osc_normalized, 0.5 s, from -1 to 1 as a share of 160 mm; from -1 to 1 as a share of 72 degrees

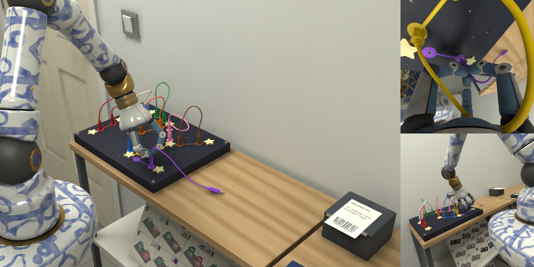R 435 31 66, 5 -47 -88, 6 -88 48, 1, tips 0 -7 130, 9 4 132, -9 4 132. Base. Camera -247 -901 788, 59 64 -50, 72 -69 -2

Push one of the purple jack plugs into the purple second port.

[0.000, 0.001, -0.040, 0.003, 0.000, 0.000, 1.00, 0.000, 0.000, 0.000, 0.000, 0.000, 0.000, 0.000, 0.000, 0.000, 0.000, 0.000, 0.000]
